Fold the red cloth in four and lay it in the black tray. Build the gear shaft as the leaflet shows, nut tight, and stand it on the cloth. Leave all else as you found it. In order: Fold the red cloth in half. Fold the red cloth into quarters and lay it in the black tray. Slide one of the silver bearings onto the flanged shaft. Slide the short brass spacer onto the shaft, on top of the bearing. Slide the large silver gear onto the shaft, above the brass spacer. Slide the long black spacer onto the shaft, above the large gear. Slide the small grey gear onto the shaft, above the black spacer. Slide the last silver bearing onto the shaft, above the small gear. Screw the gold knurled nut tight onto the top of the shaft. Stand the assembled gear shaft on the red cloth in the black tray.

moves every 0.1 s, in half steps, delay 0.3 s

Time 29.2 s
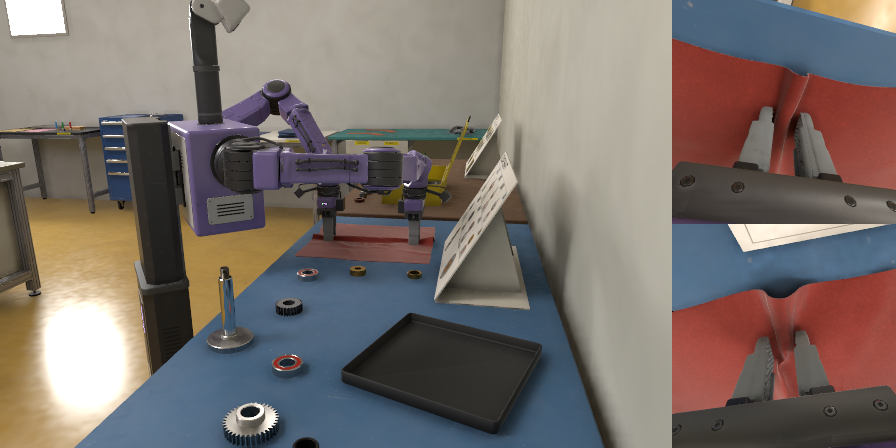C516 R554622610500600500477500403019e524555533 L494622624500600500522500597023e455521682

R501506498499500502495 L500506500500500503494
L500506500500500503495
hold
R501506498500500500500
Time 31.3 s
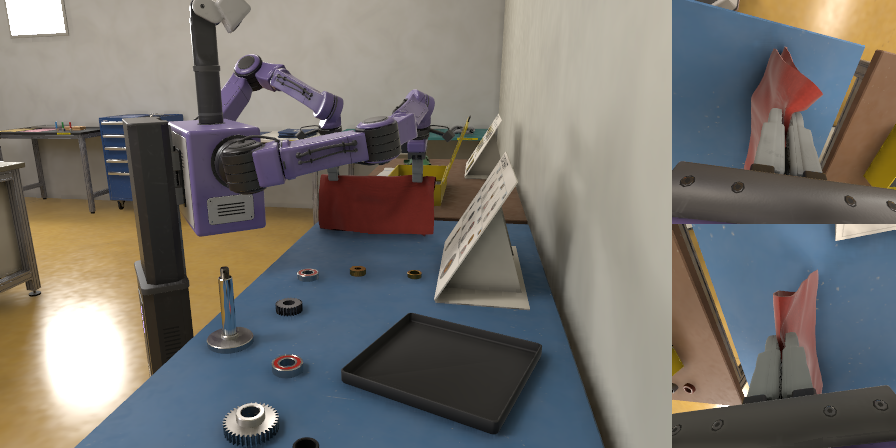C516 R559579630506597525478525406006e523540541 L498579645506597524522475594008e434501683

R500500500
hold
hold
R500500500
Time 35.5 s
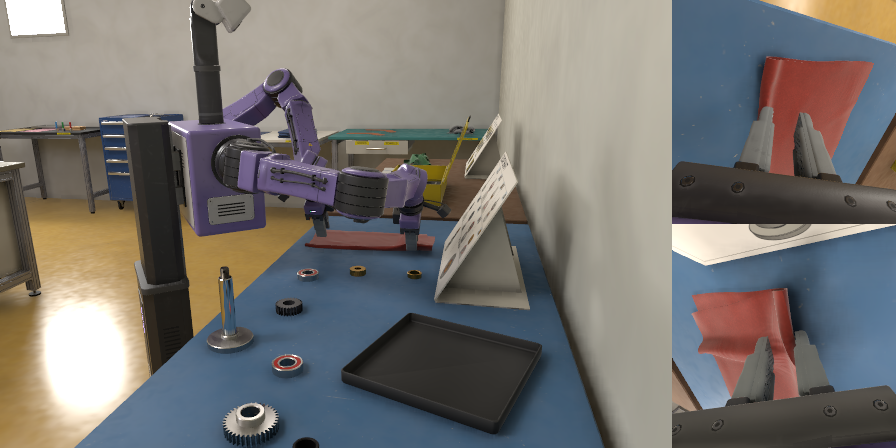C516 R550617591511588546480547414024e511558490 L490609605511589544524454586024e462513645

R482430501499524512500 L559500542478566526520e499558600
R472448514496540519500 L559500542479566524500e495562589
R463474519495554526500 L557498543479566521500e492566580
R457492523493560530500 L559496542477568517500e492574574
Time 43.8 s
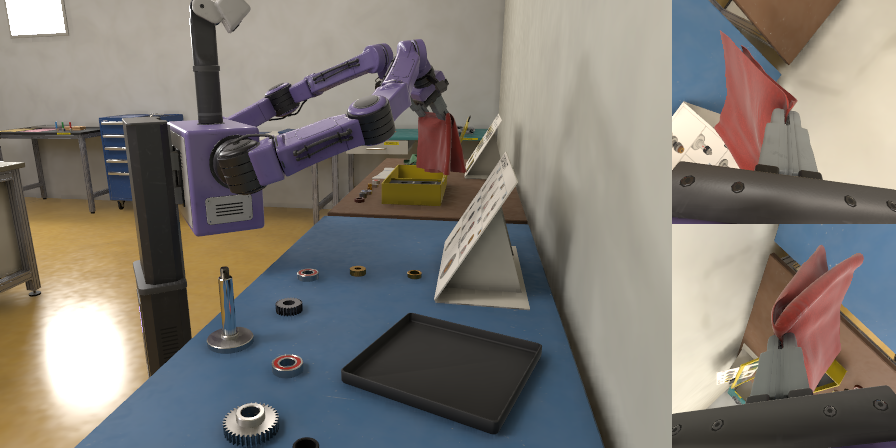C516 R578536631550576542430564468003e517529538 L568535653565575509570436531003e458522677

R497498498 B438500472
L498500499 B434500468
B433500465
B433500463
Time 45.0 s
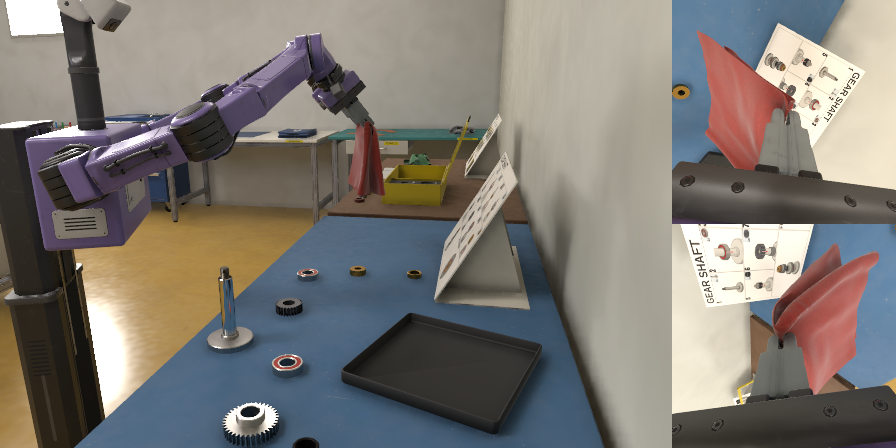C516 R518534565560575527425565488003e437529492 L514534589566575492575435512003e416522642

R509506502 B517499480
R509506494 L508506499 B528498467
B538497455
B546497446
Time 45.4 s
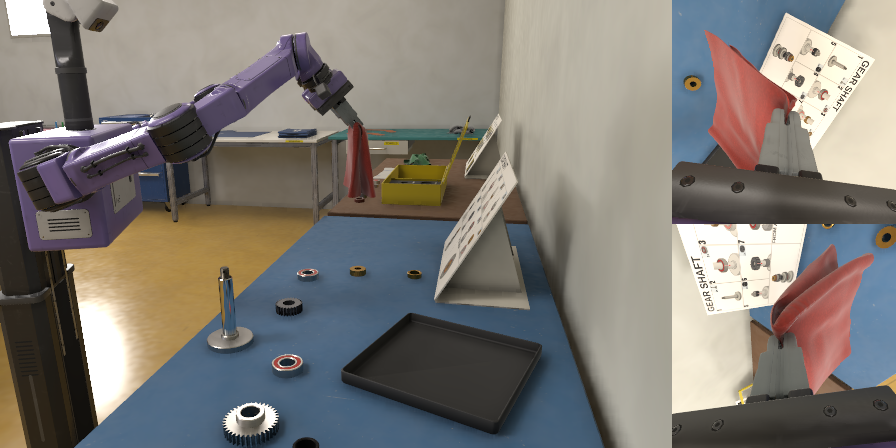C516 R514534560561575525424565490003e431529489 L511534584566575490575435510003e414522639

R506504492 L504504495 B552496440
R504502495500502500500 B558496432
B563495426
B566495423
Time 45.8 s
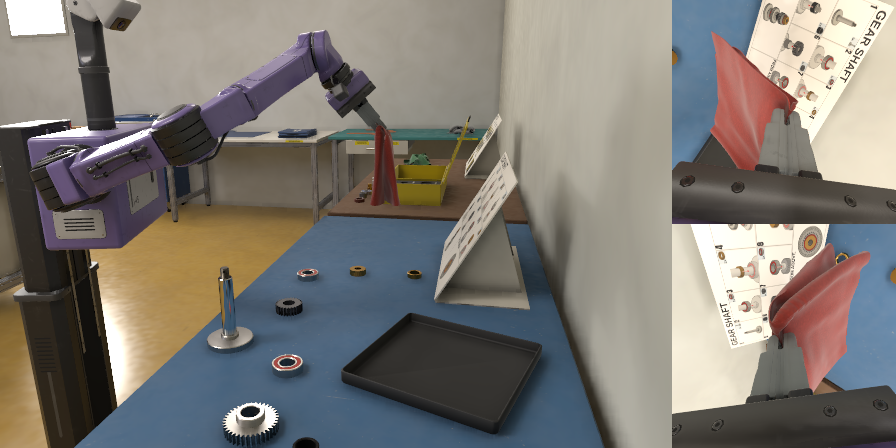C516 R527535538563575518424565500003e435529478 L527534562564575482576435500003e438522629

L501502496 B567494421
B566495423
B563495426
L496498502 B558496431
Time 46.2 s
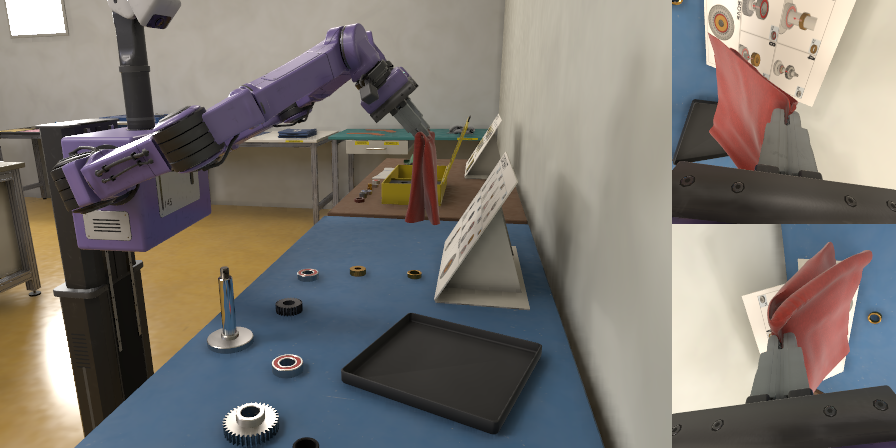C516 R544535499566575503425564516003e441529459 L549535523559575469574435484003e476522607

B552496437
B545497447
L496498505 B537497458
B527498470
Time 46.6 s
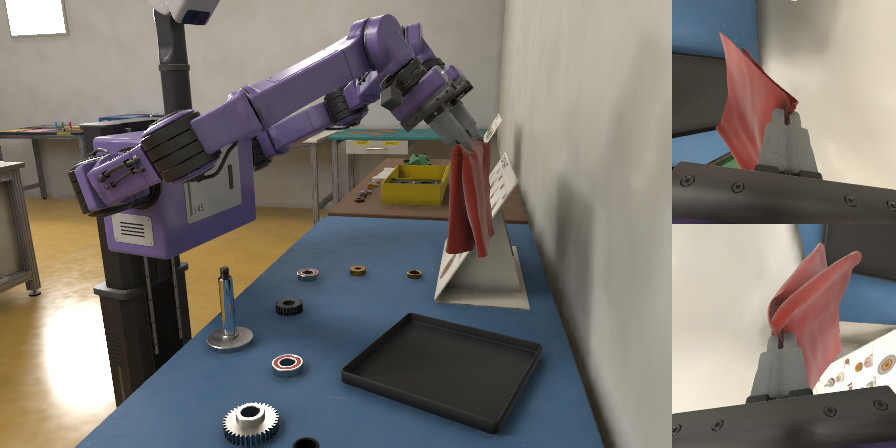C516 R552535454565575489431564532003e443529439 L562535476550575457569435468003e509522575

R496496505 B516499484
R498496509 L500496513
hold
hold
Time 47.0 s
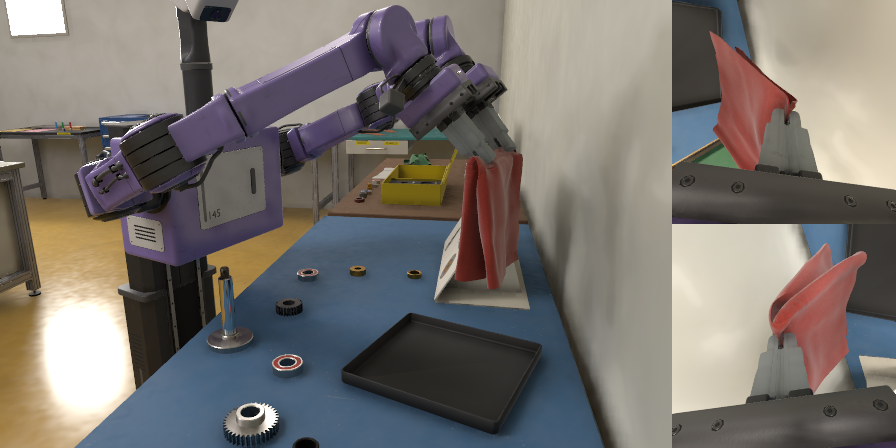C516 R551536426563575480436564542003e441529427 L565535446544575451564435458003e526522552

hold
R499504492500500500500
hold
hold
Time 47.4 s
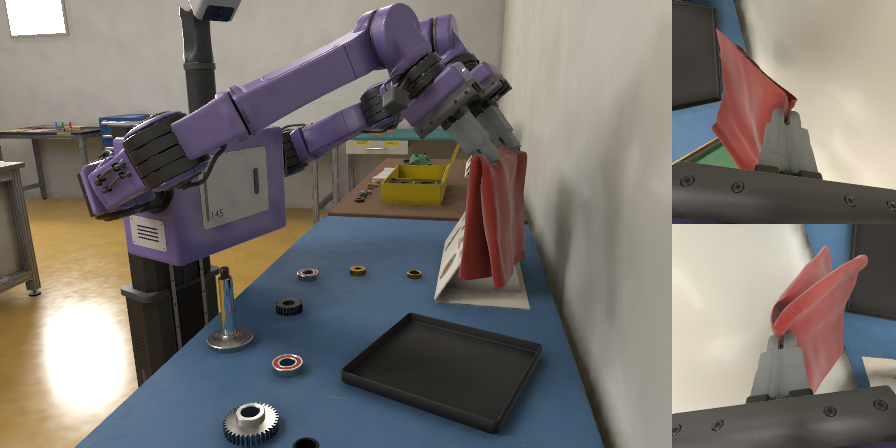C516 R552535427563575480436565542003e442529426 L566534447544575450564435459003e527522552

hold
hold
hold
hold
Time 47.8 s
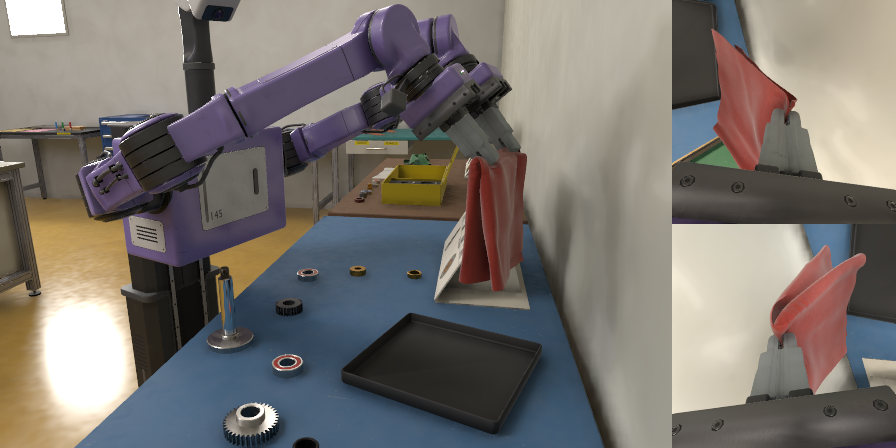C516 R552535425563575480436564542003e442529426 L565535445543575450564435458003e527522551

hold
R499500502500500500500 L499500502500500500500
hold
hold
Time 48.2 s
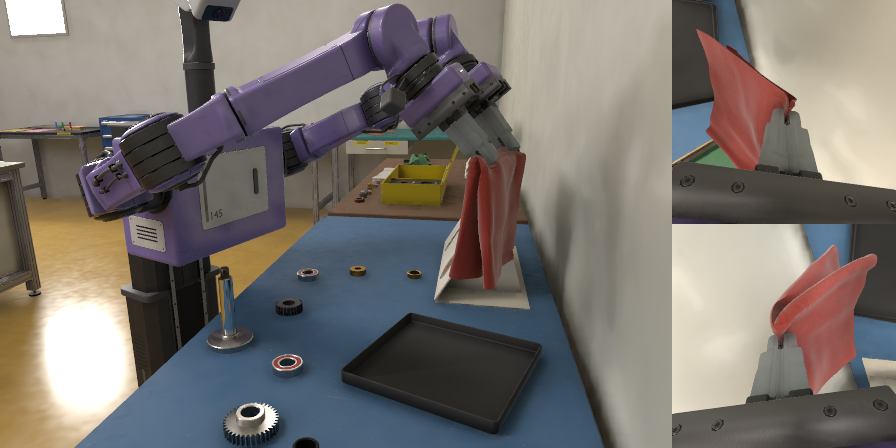C516 R551535425563575480436565542003e441529426 L565535446543575450563435458003e527522551

L500500500
hold
hold
hold
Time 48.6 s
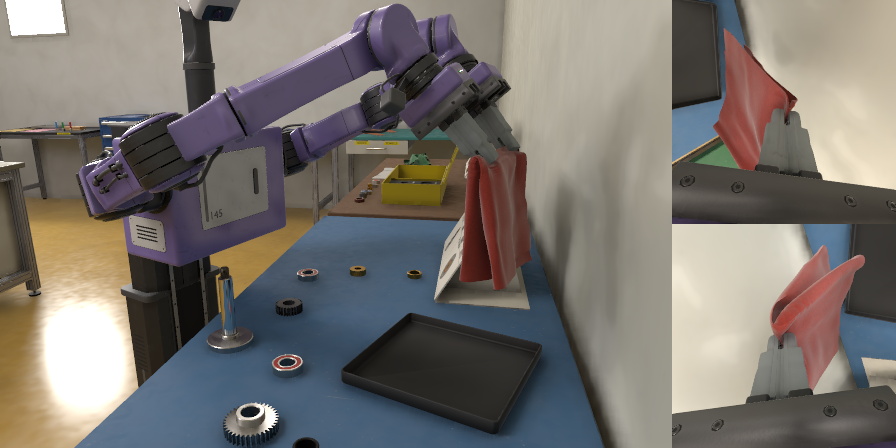C516 R551535426563575480436565542003e441529426 L565535446543575450564435458003e527522551

R500498500
hold
hold
hold
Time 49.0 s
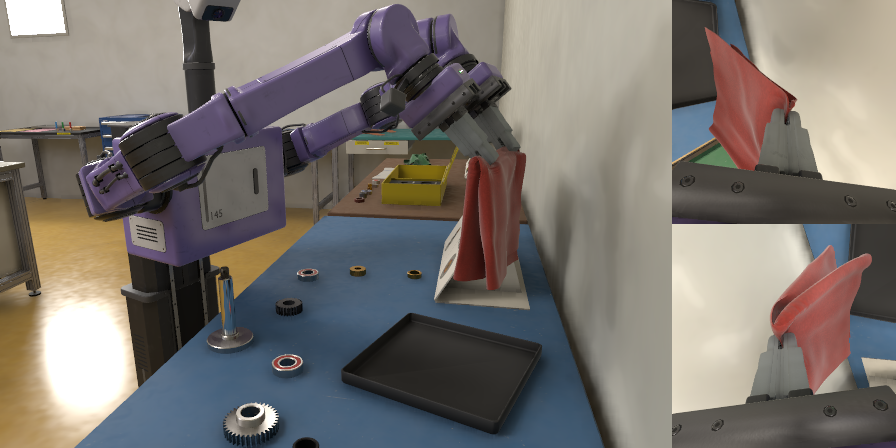C516 R551535425563575480436565542003e441529426 L565535446543575450564435458003e527522551

hold
hold
hold
hold
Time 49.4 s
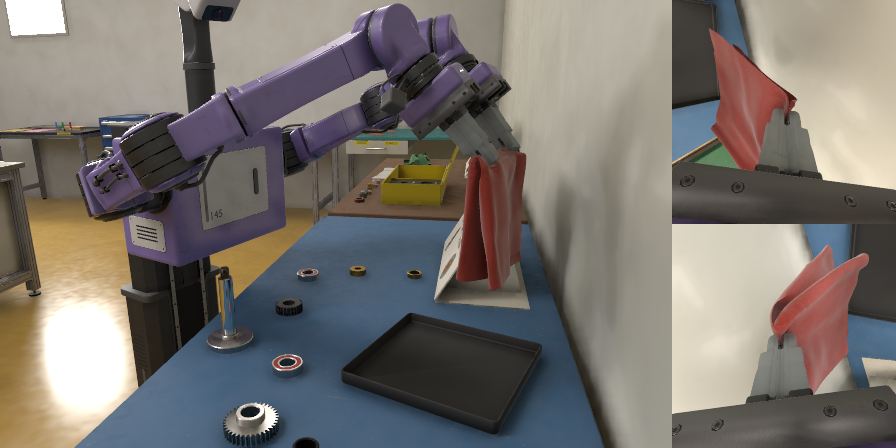C516 R552535425563575480436565542003e442529426 L565535446543575450564435458003e527522551

hold
hold
hold
hold
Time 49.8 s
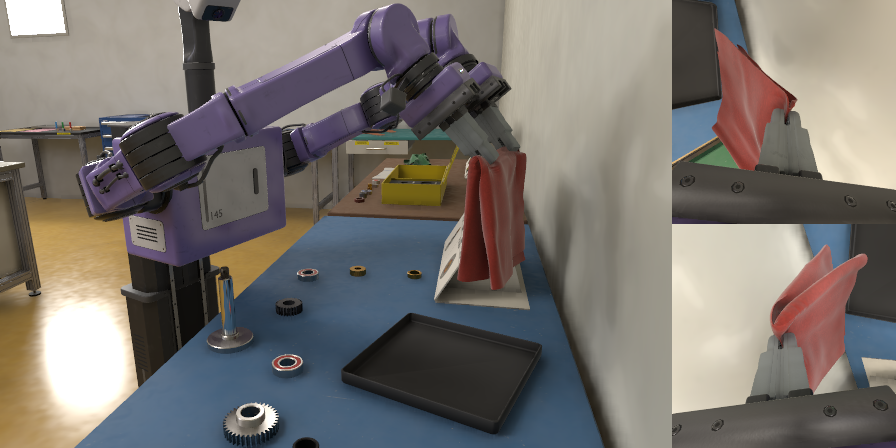C516 R552535426563575480436565542003e442529426 L565535446543575450564435458003e527522551

hold
hold
hold
hold
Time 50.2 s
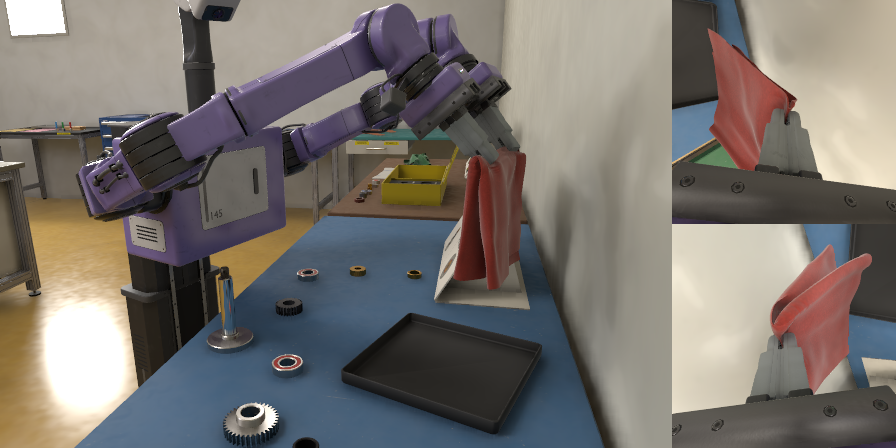C516 R552535426563575480436565542003e442529426 L565535446543575450564435458003e527522551

R507524490 L509524492
R517552480 L518552483
R527580471 L529580475
R533592467e512544494 L534592468e509544479
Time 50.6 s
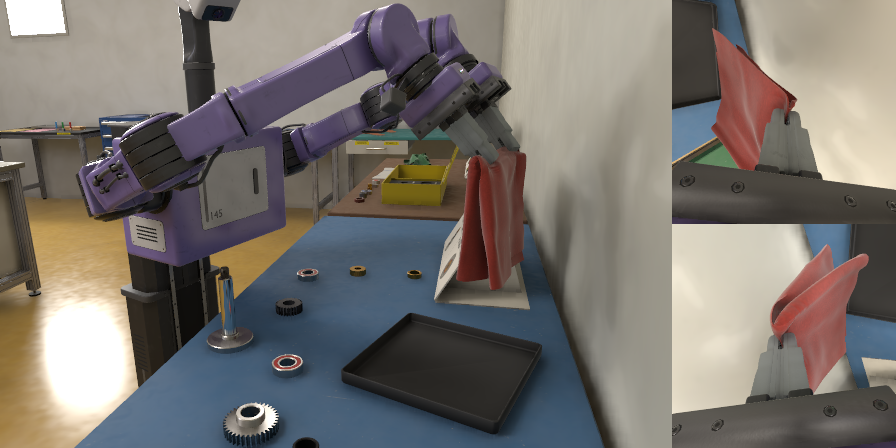C516 R552535425563575480436565542003e442529426 L565535446543575450564435458003e527522551

R534596465500502500500e515548496 L537598468e505550474
R533598467e516548499 L534598468e502552471
R533596467e519544504 L533598470
R530598467e519544504 L532600471502500501500
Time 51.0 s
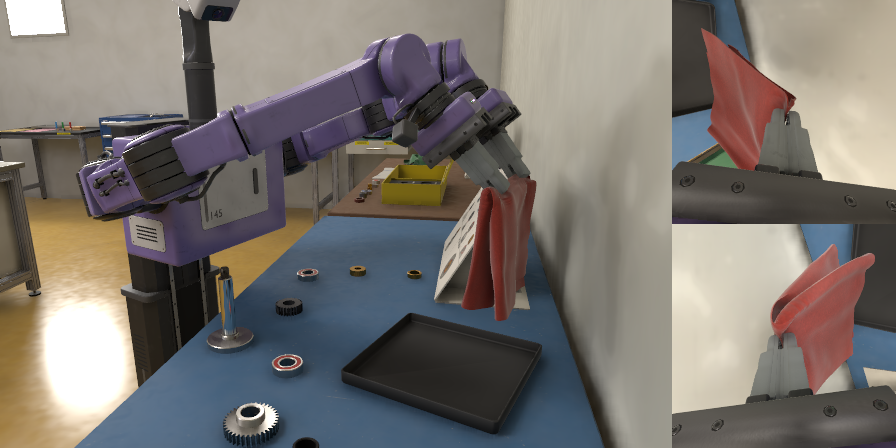C516 R556547421563575480436564542003e443534425 L569547442543575450564435458003e528527549

R521602476500502503500e512542504 L523602480503500502500
R504602488504502505500e502542497 L507602490505500504500
R481594508507500508500e486538485 L486594509505500506500
R460580523506500509500e469534474 L463582525507500508500
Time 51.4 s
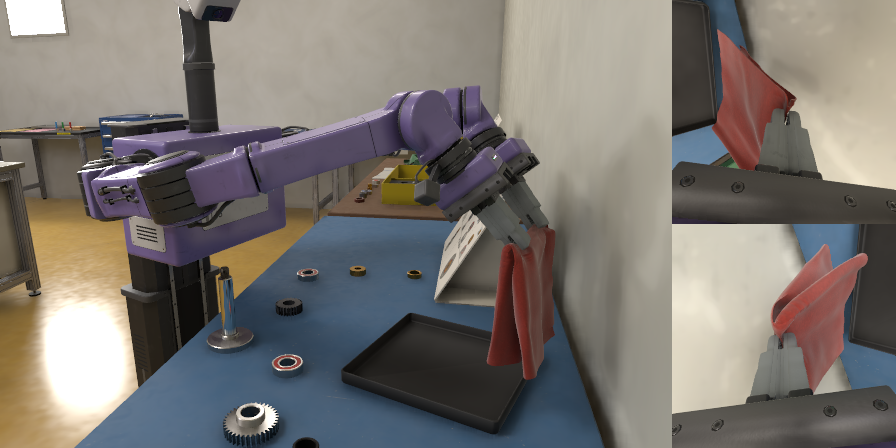C516 R562564416562576480436564542003e446543426 L575564436543575450564436458003e528536543

R447564533506500509500 L449564537506500509500
R441558538504500508500 L440558543507500508500
R438554538506500509500 L440552543507500508500
R437554540506500509500 L440554543507500508500
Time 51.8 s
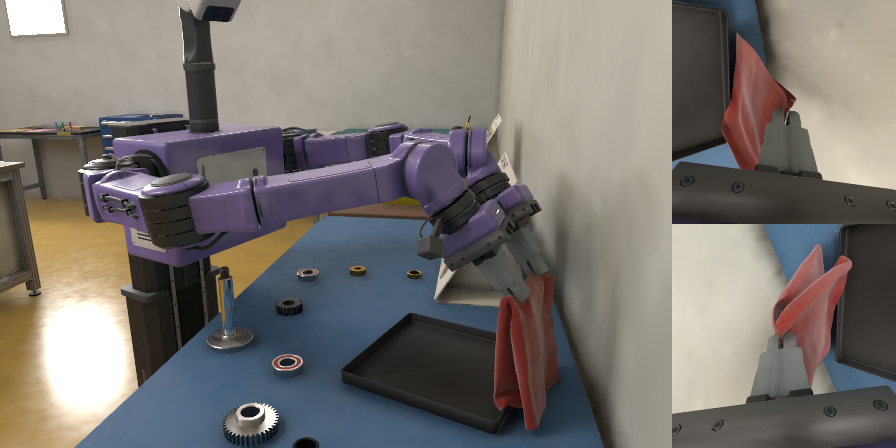C516 R560582416559578482434560544003e444550424 L574582436540578452566439456003e529543543

R437554540506502509500 L440554543507500508500
R437552540505502506500e461520478 L440554543507500508500e517510538
R437552540505500506500e463522482 L439552544506500509500e515510534
R437552540506500509500e463522482 L440552543506500509500e514514531
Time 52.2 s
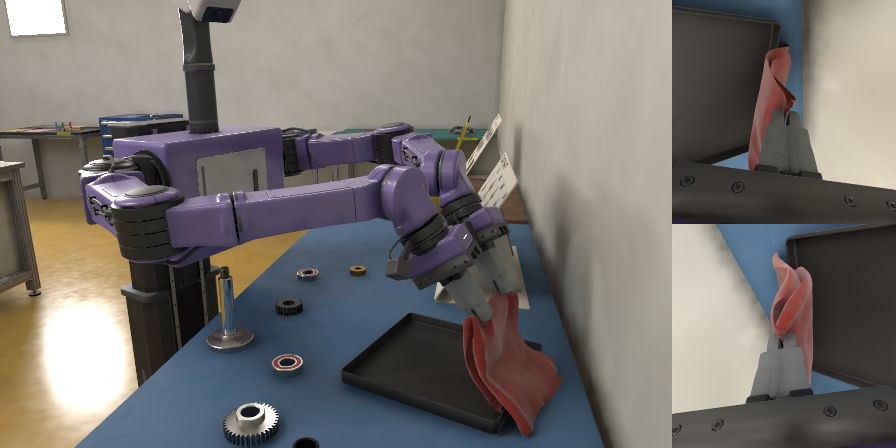C516 R550592423556582484431556546003e436552418 L564592443537581455569444455003e534544551

R438552538506500509500 L440552543507500508500e511512526
R438552538506500509500 L440552543507500508500
R440552540504500508500 L440554543505500506500
R438552538504500508500 L440552543505500506500
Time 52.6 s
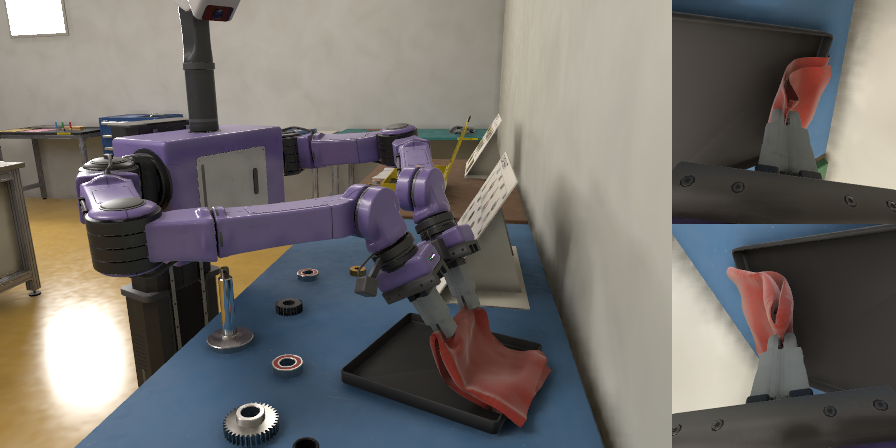C516 R539601430552584487429552547003e429555415 L553601450532584457572448453003e537545557

R441550538504502508500e472516491 L444550541505500506500
R447544533505502506500e473518492 L449542537505500506500
R466528522 L466528525
R483514510 L485514514503500502500
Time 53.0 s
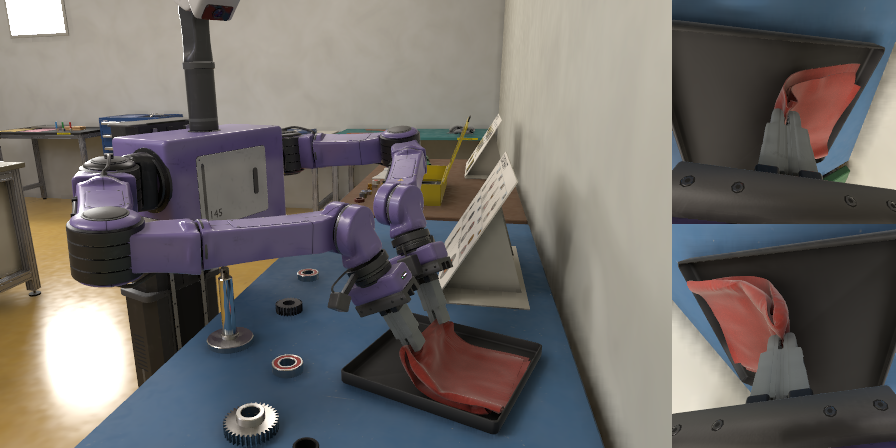C516 R528611437548587489426547549003e424558412 L542611457529587459573453452003e538547561

hold
hold
R498498499499500502500
R498498499
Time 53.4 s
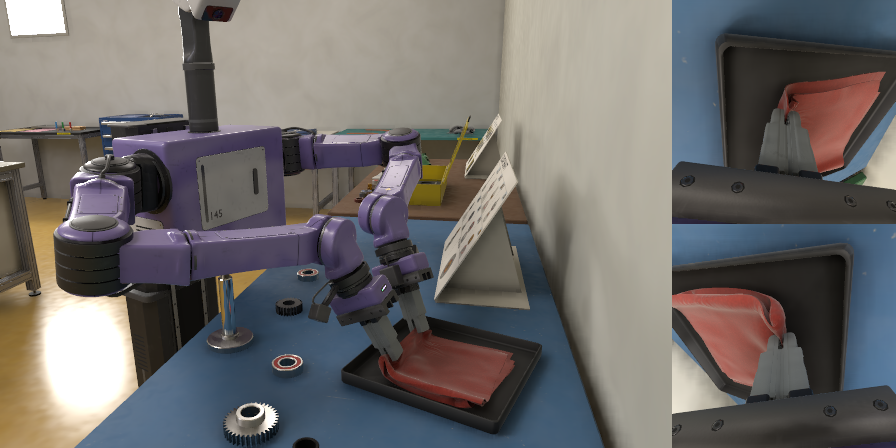C516 R521617442546588491426544550003e420560411 L535617462527588461575455451003e539549563

hold
hold
R498498499500500500521 L500498503501500498521
hold
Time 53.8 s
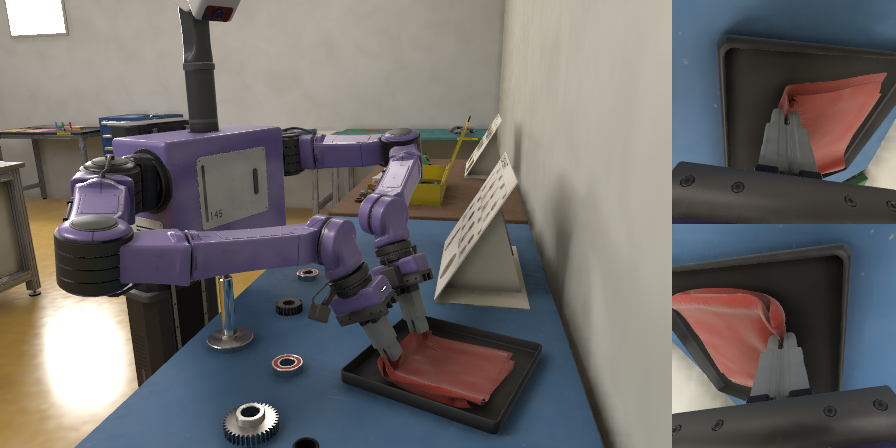C516 R521617442546588491425544550003e420560411 L535617462526588461575456451003e539549563

L499498502
hold
R502500501
hold
hold
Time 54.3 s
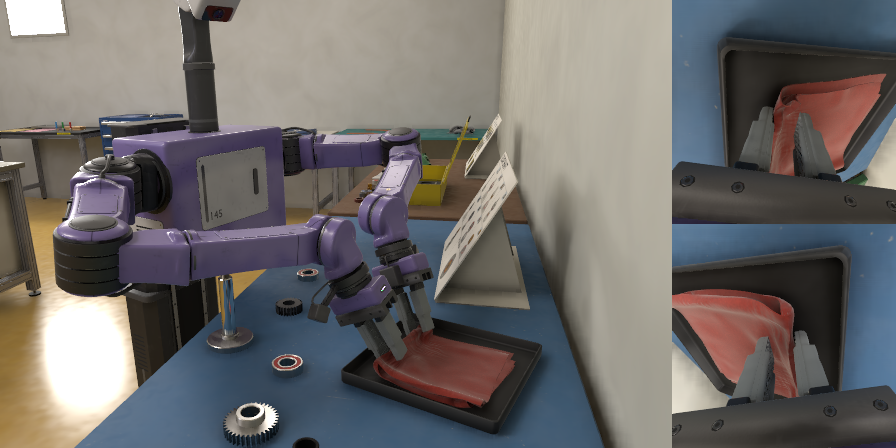C516 R521617441546588491425544550024e420560411 L535617462527588462575456450024e539548563

L500500500
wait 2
R492474501 L495476506
R482448501499500502500 L489450512500502500500e502478514
R467422490500506507500 L484422505501514496500e500466513
R455418473499510514500 L480418493503528490500e498468506
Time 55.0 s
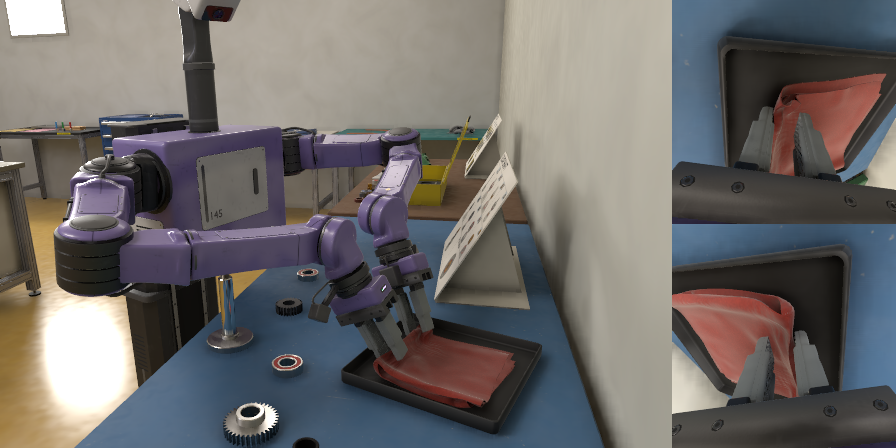C516 R521617442546588491425544550024e420560411 L535617462527588462575456450024e539548563

R438432453499518524500 L477430475504544481500e494472491
R423452436500522533500 L469454464505556474500e495488486
R413466429498526539500 L466468459505564471500e494496481
R409468428500528540500 L463472459506568469540e494500481
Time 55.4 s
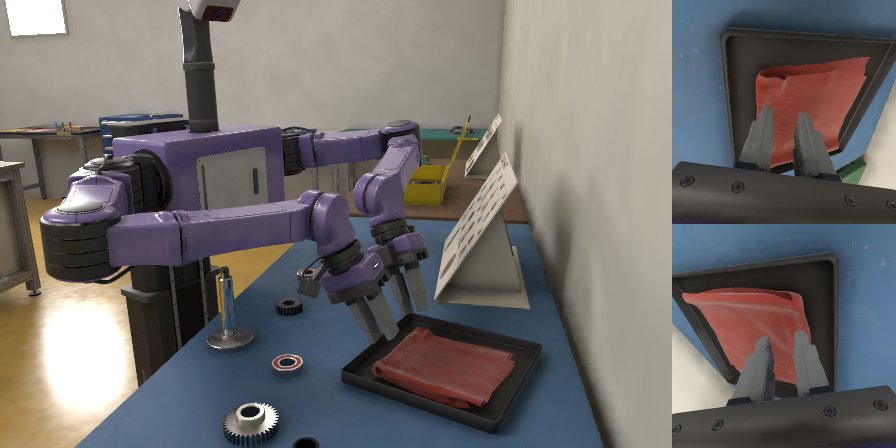C516 R516605440542590489425541552024e417554410 L533605463526588460569454445024e539543565

R408468430499528542500 L463470459506568469540e494502481
R406468429497528540500 L463470462506568469539
R407466427495526539500 L465472461505566471500
R407466427495528539500e476470502 L463472459504566468500
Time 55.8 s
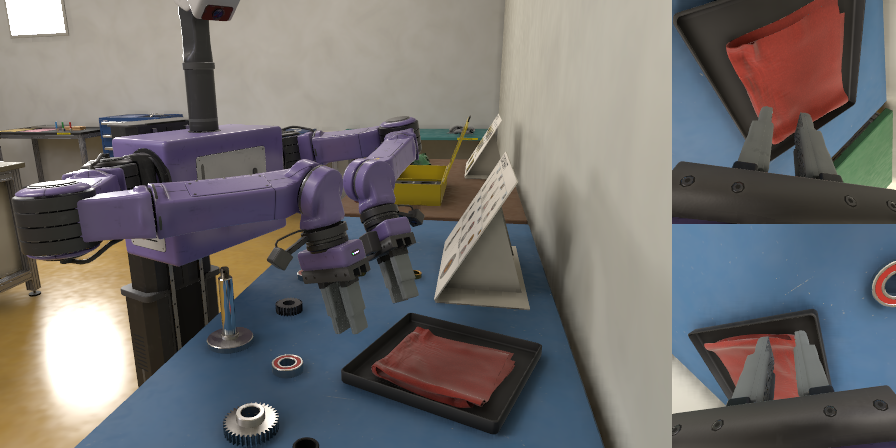C516 R502598428521596484426526562024e411546409 L527598456524585453535447423039e538542562

R407464427493528540500 L462472461503566467500
R407464427490528540500 L462470461502566464500e491502476
R407462427488526539500 L465470461501564463500e491504476
R406462429485526539500 L465470461500562460500e489502474
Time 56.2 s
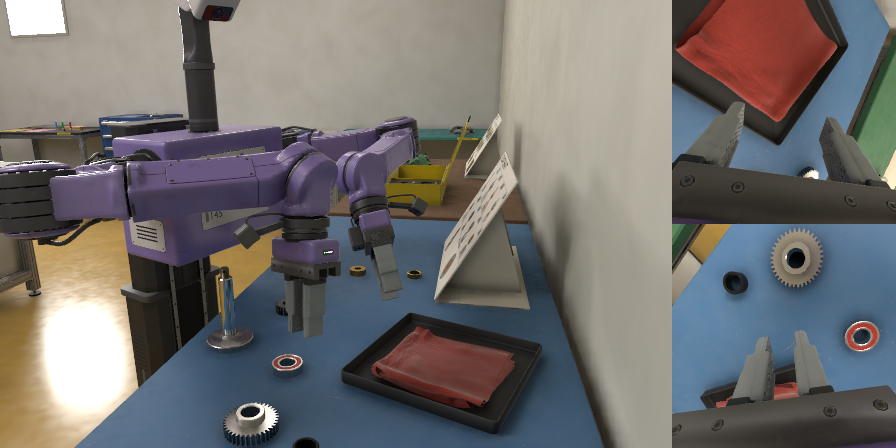C516 R485592415495598481434511574024e406540409 L520593449519582447490448415078e536541558

R407462427484524538500e484446515 L465470461499562459500e489498474
R409460428484524538500e489432522 L462470461497562458500e488498476
R410460430484524538500e495420529 L463470462496560459500e490500477
R411458432482526537500e502420534 L463470462496560459500e488500476
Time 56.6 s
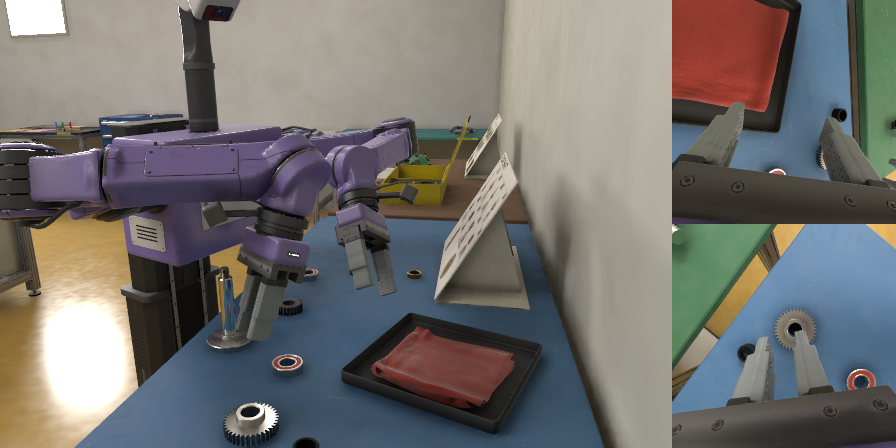C516 R468585403469592478445502584024e402534410 L514587442515579441446456428078e534541553

R419462438485522534500e509428534 L465470461496560459500e488500476
R433468449487518528500e513442532 L463472462497560458500e487500475
R458480466491512518500 L468474466496554462500e489500482
R480488483 L472478474496544469500e490504483
